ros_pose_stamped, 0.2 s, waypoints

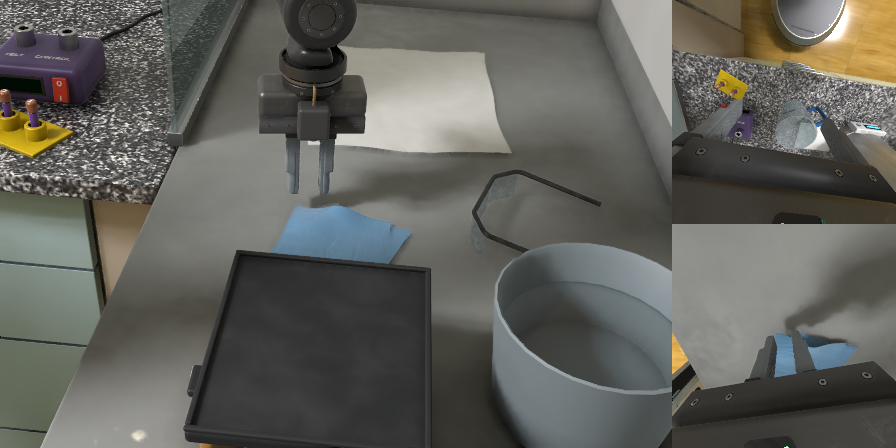R 443 -633 36, 0 0 -100, 24 -97 0, 22. L 449 -85 272, 0 0 -100, 0 100 0, 110. Camera -335 -760 557, 80 10 -59, 16 -99 5
right_pose: {position: {x: 0.4431, y: -0.6333, z: 0.0363}, orientation: {x: 0.993, y: 0.121, z: -0.002, w: 0.001}}
right_gripper: {position: 0.0225}
left_pose: {position: {x: 0.4486, y: -0.0846, z: 0.2720}, orientation: {x: 0.000, y: -1.000, z: 0.000, w: 0.000}}
left_gripper: {position: 0.1100}

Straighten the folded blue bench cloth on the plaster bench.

right_pose: {position: {x: 0.4428, y: -0.6346, z: 0.0294}, orientation: {x: 0.993, y: 0.115, z: 0.000, w: 0.001}}
left_pose: {position: {x: 0.4492, y: -0.0844, z: 0.2717}, orientation: {x: 0.000, y: -1.000, z: 0.000, w: 0.001}}
